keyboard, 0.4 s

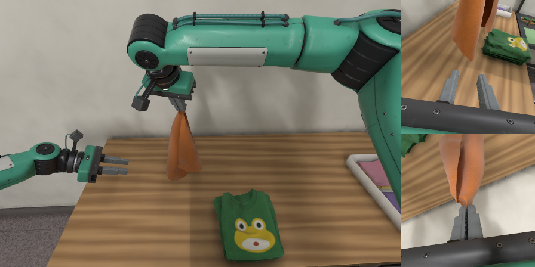R -56 285 452, 16 89 42, -95 3 30, 2. L -249 488 406, 89 40 21, 23 0 -97, 30. Base. Head -3 40. Camera 1441, 0 65 76, 100 0 0

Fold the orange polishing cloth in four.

R> d1 s1 i7 e2 l2 x2
